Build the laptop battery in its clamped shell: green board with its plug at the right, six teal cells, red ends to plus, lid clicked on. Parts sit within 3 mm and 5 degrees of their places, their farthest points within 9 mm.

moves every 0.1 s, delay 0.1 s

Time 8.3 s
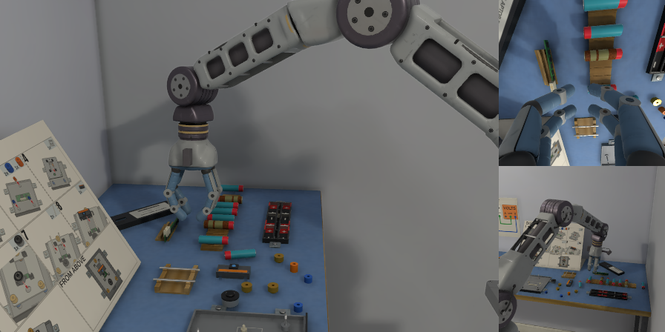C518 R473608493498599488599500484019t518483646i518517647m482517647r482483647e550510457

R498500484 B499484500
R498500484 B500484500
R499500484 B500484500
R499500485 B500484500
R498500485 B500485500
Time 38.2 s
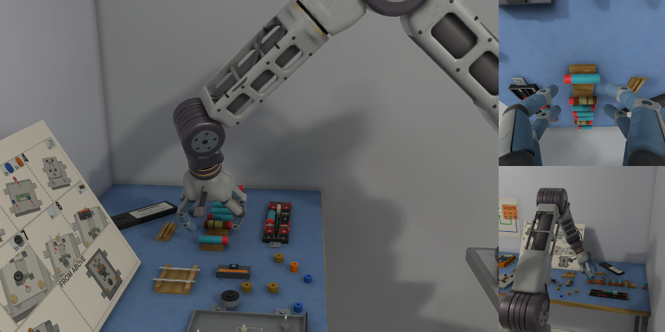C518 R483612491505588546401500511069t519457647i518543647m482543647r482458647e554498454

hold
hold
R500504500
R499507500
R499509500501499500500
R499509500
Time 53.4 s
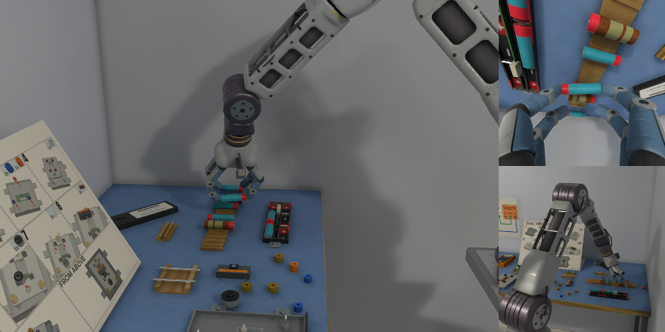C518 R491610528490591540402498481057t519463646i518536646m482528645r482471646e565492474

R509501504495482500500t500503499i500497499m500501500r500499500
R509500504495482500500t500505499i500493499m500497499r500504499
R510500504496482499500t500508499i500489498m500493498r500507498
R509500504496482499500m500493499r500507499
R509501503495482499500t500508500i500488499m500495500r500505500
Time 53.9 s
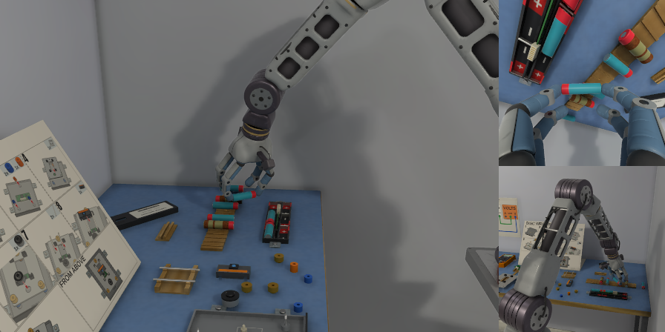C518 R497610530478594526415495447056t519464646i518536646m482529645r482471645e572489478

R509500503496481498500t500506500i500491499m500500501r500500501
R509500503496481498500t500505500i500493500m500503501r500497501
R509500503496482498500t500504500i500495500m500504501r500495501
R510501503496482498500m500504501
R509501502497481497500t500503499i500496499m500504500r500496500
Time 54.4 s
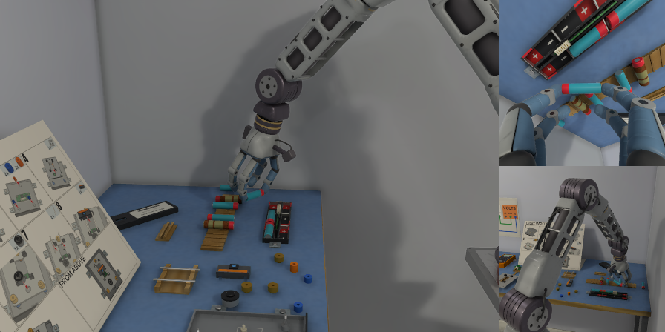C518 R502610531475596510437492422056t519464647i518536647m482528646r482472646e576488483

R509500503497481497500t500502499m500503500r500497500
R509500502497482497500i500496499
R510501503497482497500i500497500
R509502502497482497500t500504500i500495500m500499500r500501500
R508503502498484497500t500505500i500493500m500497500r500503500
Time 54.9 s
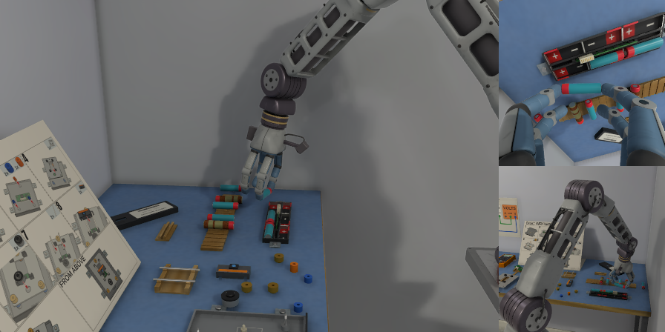C518 R507611532478598498464490407057t519463647i518536647m482532646r482468646e577490488

R508504501499487497500i500492499
R506504501499491498500i500494499m500499500r500501500
R503505501499494499500t500504499i500495499m500501500r500499500
R501504500t500503499i500496499m500502500r500498500
R500502500500499499500m500502500r500498500
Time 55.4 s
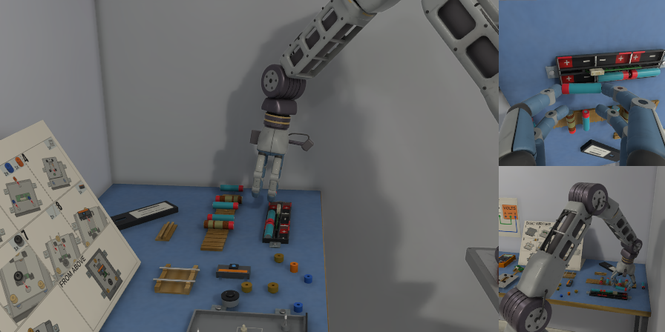C518 R511613533484598490487488402057t519464647i518536647m482529646r482470646e576492491

Ri500496499m500502500r500498500
Rt500502500i500497500
Rt500503500i500496500
Rt500504500i500494500m500499500r500501500
Rt500505499i500492499m500497500r500503500
Ri500493499
Rt500504499i500494499m500499500r500501500
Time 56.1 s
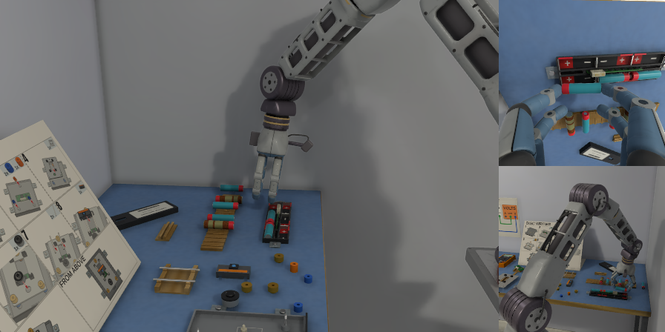C518 R511614533485598489489488401057t519464647i518536647m482531646r482469646e576492491

Rt500503500i500495499m500501500r500499500
R501501500i500496499m500502500r500498500
R501504500t500503500i500497500
R501508500500501500500t500503500m500502501r500498501
R501509500
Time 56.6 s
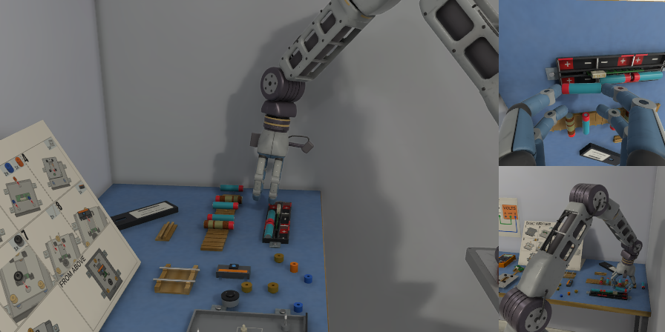C518 R511615533485598490488488401057t519464647i518537647m482531646r482469646e576493491

R501508501r500499500
R500505501t500502500m500501500
R500503501r500499500
hold
Ri500497499
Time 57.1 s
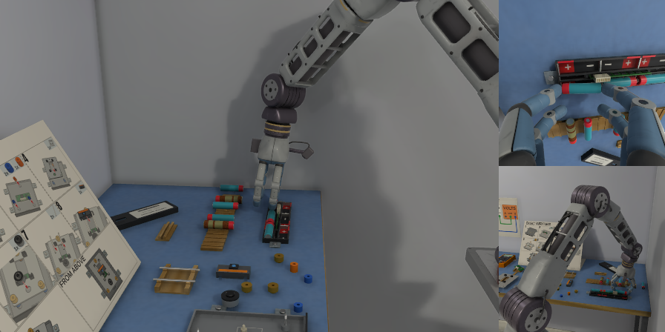C518 R511618533485598490488488402057t519463647i518537647m482533647r482467647e575494493

hold
hold
R500500501t500501500i500498500
Rt500500499i500500501
Rt500499500i500501500m500501500
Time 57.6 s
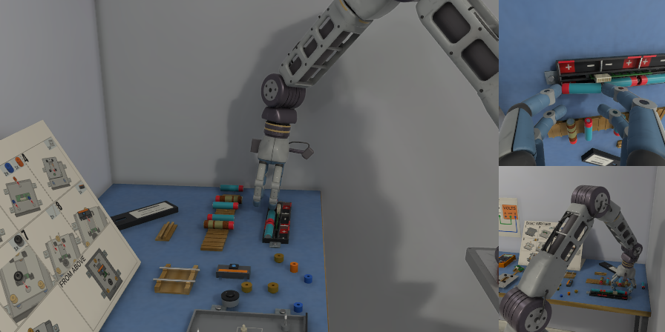C518 R511618533485598490488488402058t519463647i518537647m482533647r482467647e574494493

Ri500501500r500499500
Rt500499500i500501500m500502500r500498500
Rt500498500i500503500m500504500r500495500
R500499500t500495500i500506500m500508500r500492500
R500498500m500508500r500492500
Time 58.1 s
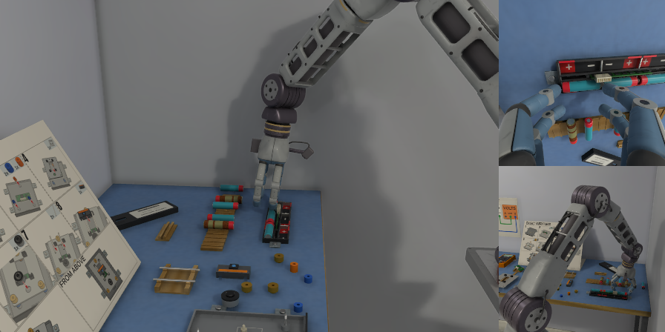C518 R511618533485598490488488402061t519461647i518539647m482535647r482465647e574494493

R500493500i500502500
R500489499
R499490493500499500500r500499500
R498494486
R498497478
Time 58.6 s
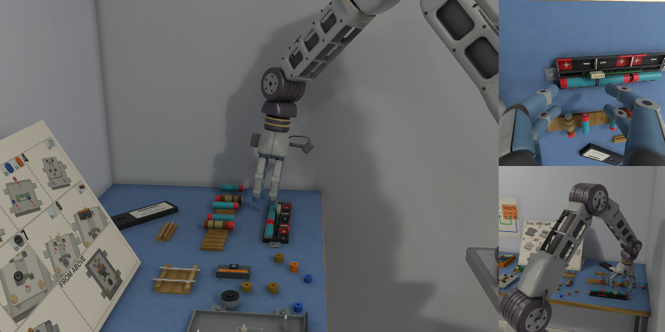C518 R511614531485598490489488401069t519457647i518543647m482542647r482457647e576492491

R498500475
R498503481
R499505491
R499509497
R499512499
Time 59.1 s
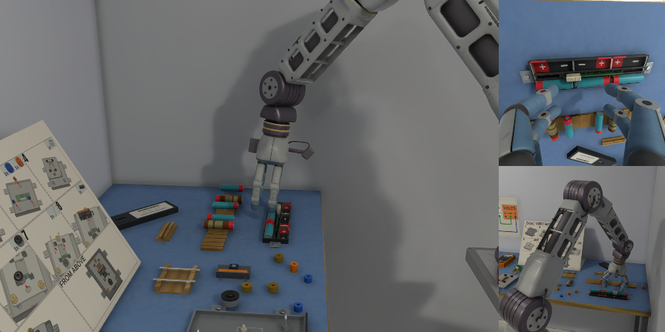C518 R510615523485598490489488401069t519457647i518543647m482543647r482457647e576490486

R499513499
R499517498t500499500
R500517498t500498501
Rt500497502
Rt500496503
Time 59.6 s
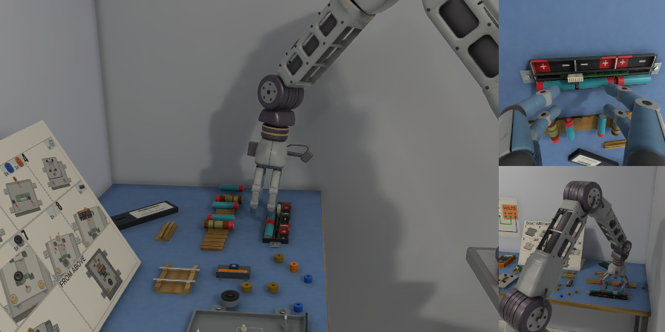C518 R510617523486599494488492401067t518460645i518543647m482543647r482457647e574491486

Rt500495503
R500513497
R501505497495499502500t500494503
R501495499t500494503
R500491502495497500500
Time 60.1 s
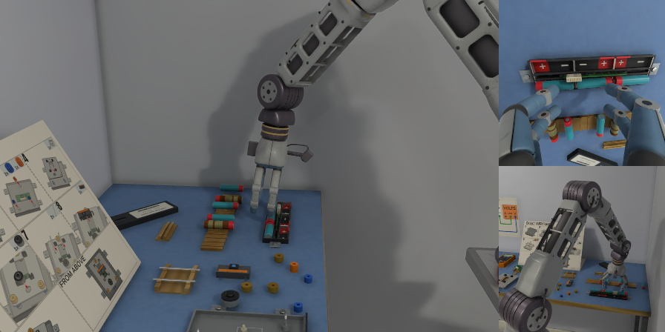C518 R510616522486599493489491401070t518457647i518543647m482543647r482457647e574490485

R498489506497495497500t500499500
R496491510499491494500t500503499
R495494513500488492500
R493497514501486490500t500502499
R493498515501485489500
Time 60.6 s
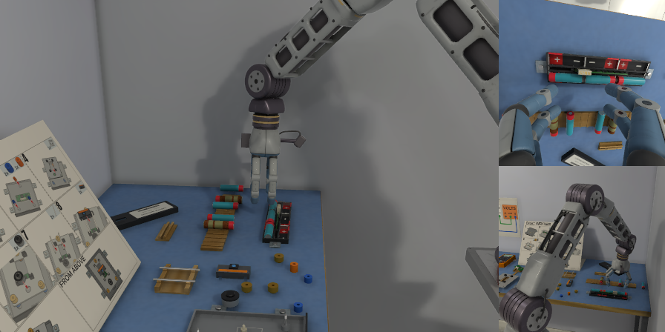C518 R509612527498599489503489401070t518457647i518543647m482543647r482457647e572493488

R493498515502485489500
R493498515503485490500
R492499514504485490500
R492499514505485490500
R492499513505484490500
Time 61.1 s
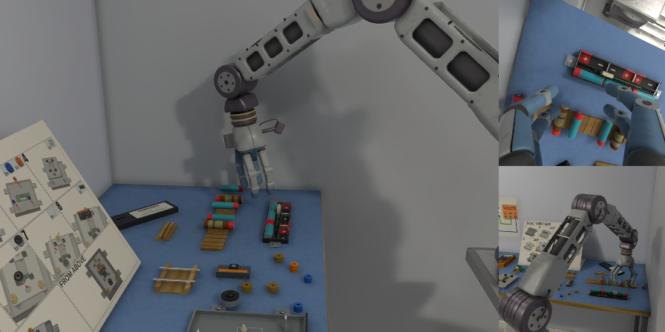C518 R506611535518598495526490404070t518457647i518543647m482543647r482457647e562503491

R492499513506484490500
R492500513506485491500
R493499513507485492500
R493500513507485492500
R492500512508485491500
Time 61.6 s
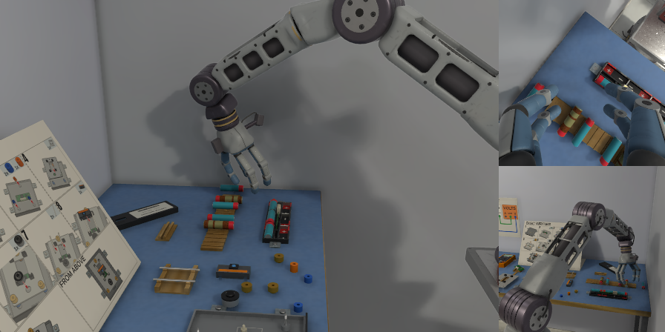C518 R502610543535592515554494416070t518457647i518543647m482543647r482457647e554511490

R492500513508485492500
R492499512508485493500
R494500512509485493500
R493500511510485494500
R493500511510485494500
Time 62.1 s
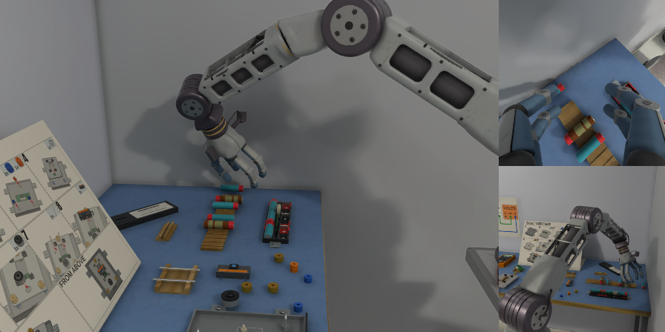C518 R498609551540583540575495434070t518457647i518543647m482543647r482457647e549517487

R494500511510485494500
R493500511510484495500
R494500510510484496500
R495501511510485497500
R495501511511485497500
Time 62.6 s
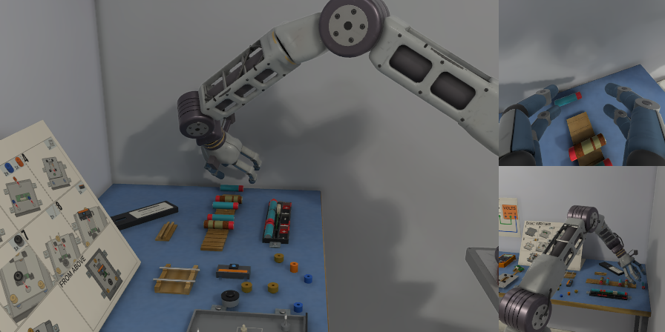C518 R494609558532569565591497458070t518457647i518543647m482543647r482457647e547516483

R494502511511485498500
R495503510511485498500
R496505509510487499500
R496507508508489500500
R498508506506492500500
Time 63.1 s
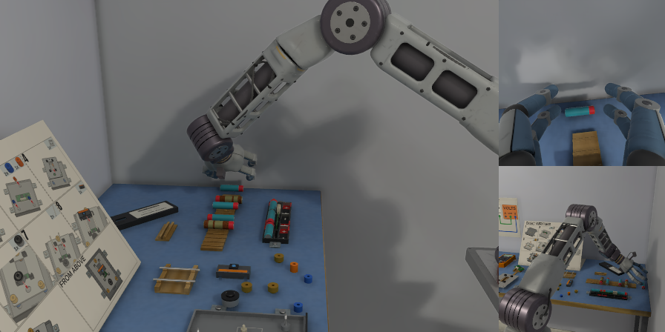C518 R491610564515554583598500483070t518457647i518543647m482543647r482457647e547515482

R499508504504495500500
R499506502
R500503501
hold
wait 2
R501505500
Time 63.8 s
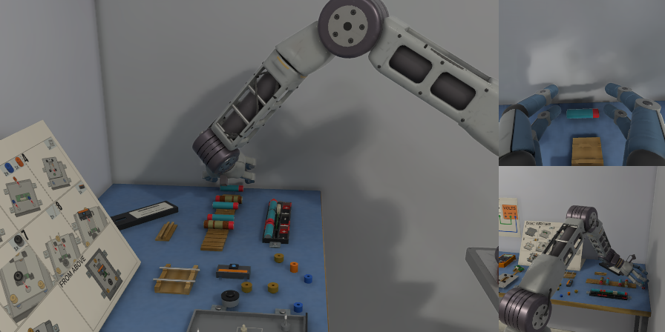C518 R490613565510550586599500489070t518457647i518543647m482543647r482457647e546517482

R501508499
R500510499
R500510499
R500508500
R500504500
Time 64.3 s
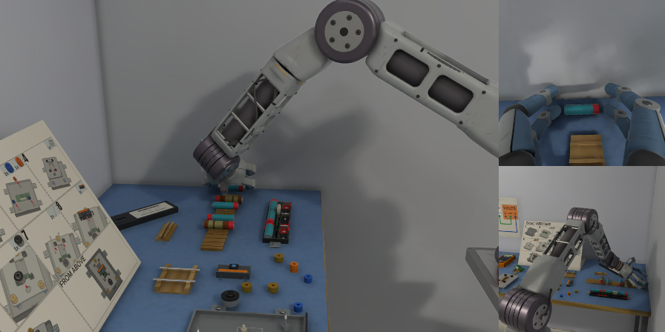C518 R490617565510550586599500489069t518457647i518543647m482543647r482457647e545519483

R500502500
hold
hold
R500501500t500502500i500498500m500498500r500502500
Rt500505500i500495500m500495500r500505500
R500501500
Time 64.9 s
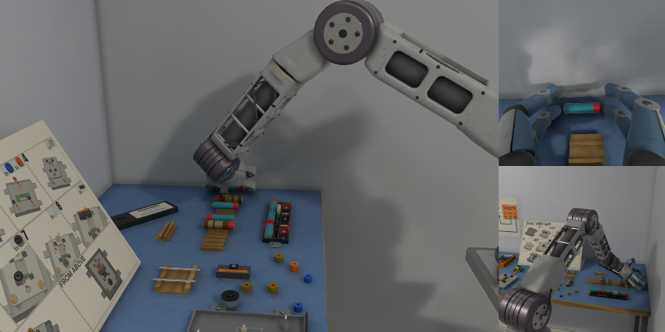C518 R490618565509550586599500489068t518458647i518542647m482542647r482458647e545520483

Rt500505500i500495500m500495500r500505500
Rt500502500
R500499500t500510498i500486497m500486497r500514497
R500494500t500518496i500475494m500474494r500526494
R500488499t500519495i500474492m500471492r500529492
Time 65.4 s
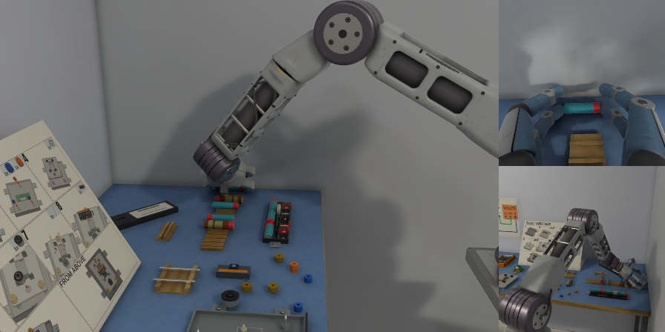C518 R490618565509550586599500489045t518468646i518530645m482536646r482464646e545520483

R502482497498503500500t500493501i500510502m500499500r500501500
R504480495496506500500i500519505
R507483491493510502500t500487503
R510489487491513503500r500503500
R511494486490515503500m500497500
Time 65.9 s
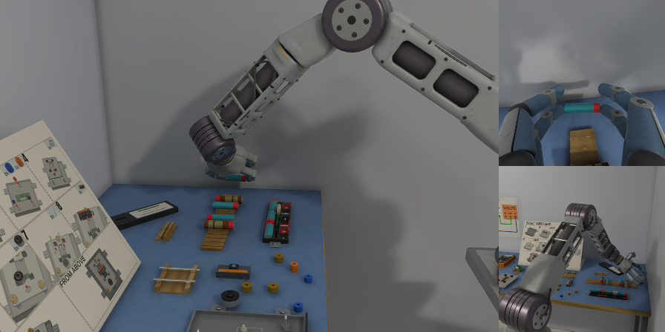C518 R492610562516555582598501480050t518466646i518532646m482537646r482463646e548514481

R511498486490516503500
R511499486490515504500m500496500r500504500
R511500486490515505500
R512500486491515506500m500495500r500505500
R512500485491515506500
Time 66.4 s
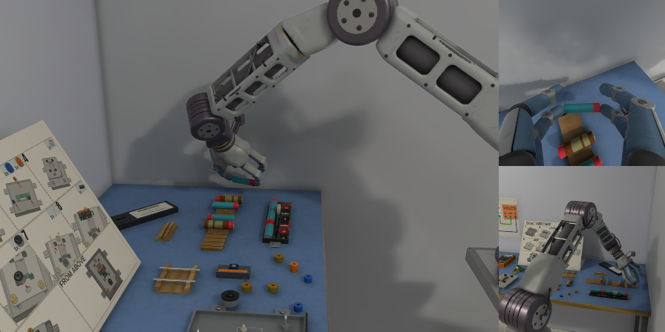C518 R499609553533572561587502451053t518466646i518535647m482537647r482463647e550511481

R512499485491515506500m500495500
R512500485492515507500m500494500r500506500
R513501485492515507500
R513501485493515508500
R513500485493516508500m500493499
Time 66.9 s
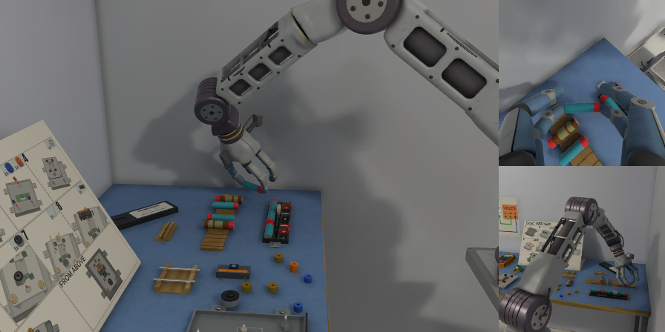C518 R506610545536583541572503430053t518466646i518535647m482536647r482464647e554507483

R513500485493515508500r500507499
R513501484494515509500
R513501483495515509500r500507498
R513500484495515510500m500492498r500508498
R513500484496515510500
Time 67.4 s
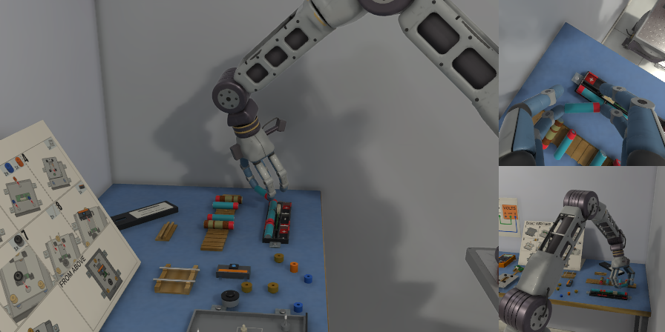C518 R513610534530593520546505411053t518466646i518535647m482536647r482464647e561499483

R513501483497515510500
R513502483497515510500
R513501483497515510500m500492499r500508499
R513501482498515510500m500491499r500509499
R513502482499515511500
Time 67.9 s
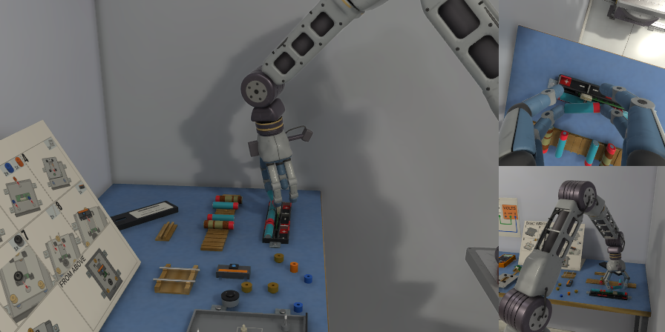C518 R520611525515598509517506402053t518466646i518535647m482536647r482464647e571490481

R512503482499515511500
R511503484500513509500r500509498
R509504487500511507500m500490498r500510498
R506505490500508506500
R504505494500505504500
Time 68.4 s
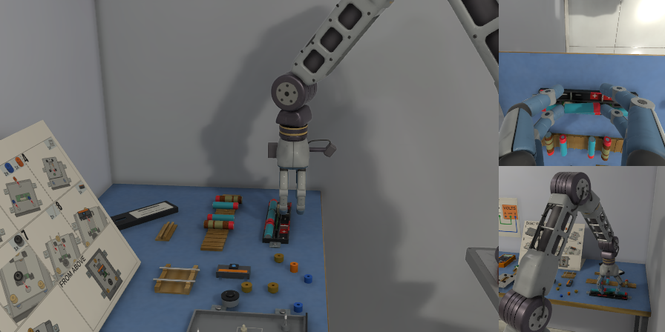C518 R525613516500600507492507401053t518466646i518535647m482536647r482464646e580483476

R502503497
Rm500489499
Rr500511499
R500500500
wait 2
Rm500488498
Rr500512498
hold
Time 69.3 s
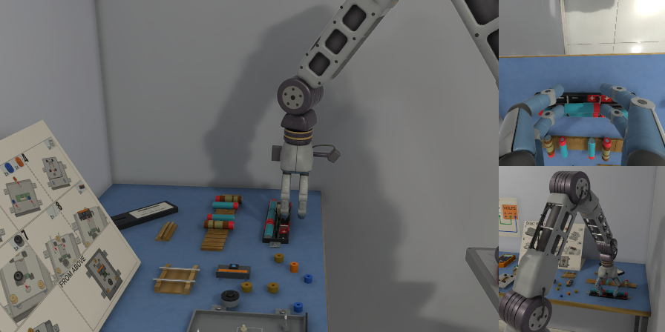C518 R526614515497600507489507401053t518466646i518535647m482536647r482464647e581482476

hold
R501506500500501500500
R501512500m500487498
R500512500r500513498
R500508500
R500504499
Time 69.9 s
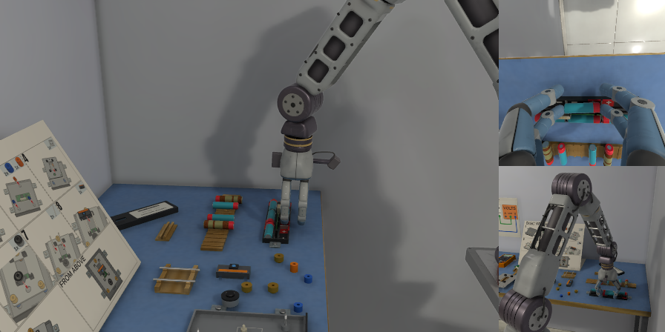C518 R526618515497600507488507401053t518466646i518535647m482536647r482464647e579484477

R500501499499500500500
R500500499r500513497
Rm500486497
Rr500514497
hold
R500500500499500500500t500498500i500502500m500488498r500512498
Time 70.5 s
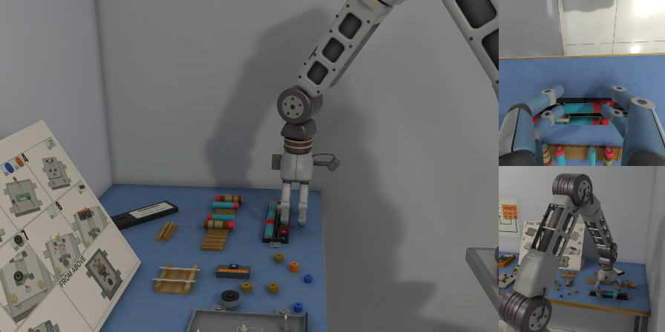C518 R526619514497600506488506401053t518466646i518535647m482536647r482464646e579484478

R500501501497500501500t500494500i500506500m500492498r500508498
R500502501495500501500t500492500i500508500m500496499r500504499
R500501501496500500500m500497499r500503499
Rm500498500r500502500
Rm500499500r500501500
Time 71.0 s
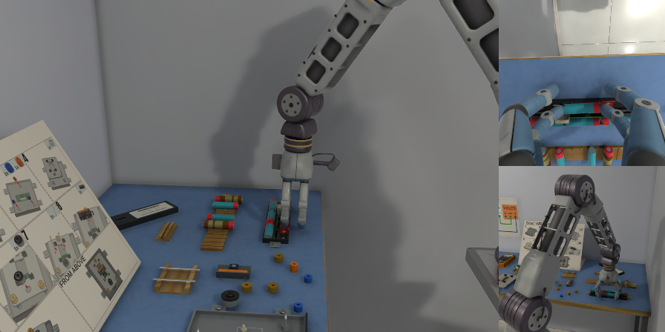C518 R526620515497600501488500401068t518458646i518542647m482537646r482463646e579485479

Rm500500499r500501500
R500499500m500501500r500499500
R500497500m500502500r500498500
R500493500m500502500r500497500
R500489501501500500500m500504500r500496500
R501488505506500500500
R501491511511499499500r500497500
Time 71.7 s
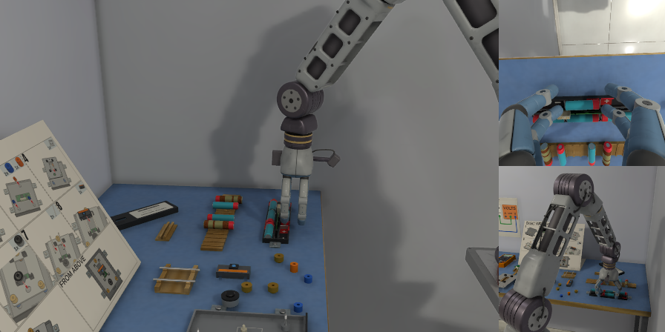C518 R526617515497600501488501401069t518457646i518542647m482539646r482460646e580484478

R501495519509499499500m500502500
R502499525
R502503519
R501506509
R500509503
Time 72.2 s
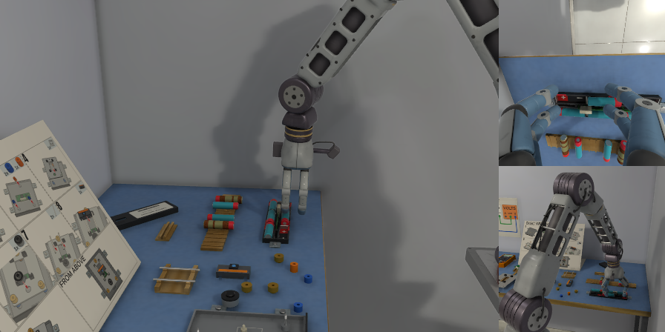C518 R527614524498599512489512401069t518457646i518543647m482542646r482458646e581484479

R500511501
R500513500m500500501
R500516501
R500515501
Rm500502505
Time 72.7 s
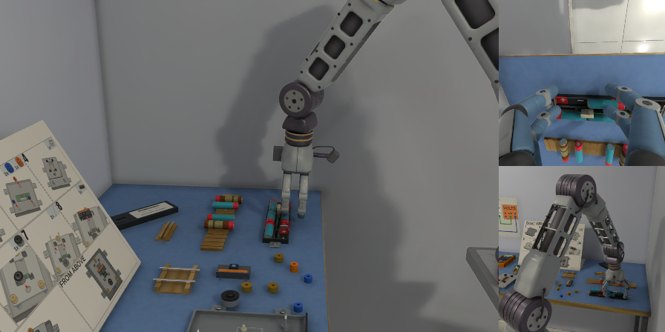C518 R527618525496599510489510401069t518457646i518543647m482542643r482458646e580485481

R501514502m500502506
Rm500503506
R501512501m500503507
R501503500
R501494500
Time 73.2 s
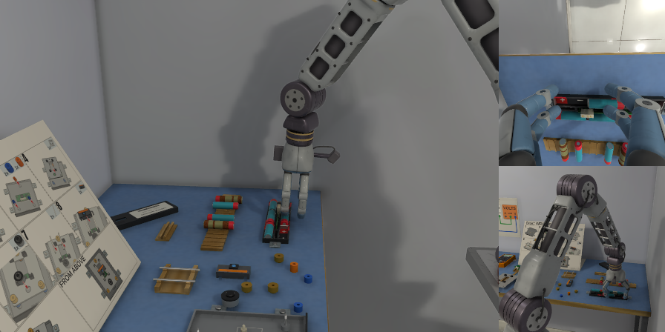C518 R527617525495599509490508401069t518457646i518543647m482541644r482458646e580485482

R498490500504504498500m500504504
R495487499503506500500m500502501
R490489499502510502500m500499498
R486493498501514503500m500498497
R484497498500517505500m500499497
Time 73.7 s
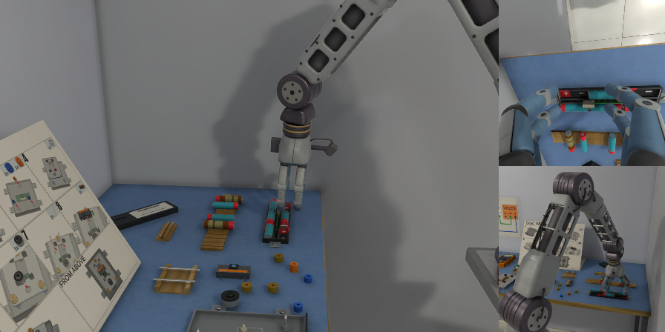C518 R524612525496599513480511403069t518457646i518543647m482544650r482458646e582483479

R483498498500518506500
R483499498501518505500m500500499
R483500497501518505500
R483499498502518505500
R483499498502518505500
